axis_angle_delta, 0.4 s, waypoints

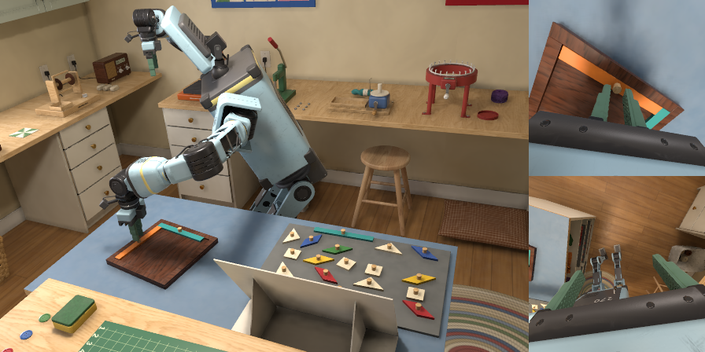R 391 -185 447, 0 0 -100, 0 -100 0, 110. L 467 441 52, 0 0 -100, -32 -95 0, 21. Base. Camera 110 1813 971, -6 -87 -48, -99 11 -8

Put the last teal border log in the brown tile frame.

right position: -0.1 0.0 0.0
left position: -13.7 4.9 1.7; rotation: 0.00 0.00 1.00 8.8; gripper: 2.6
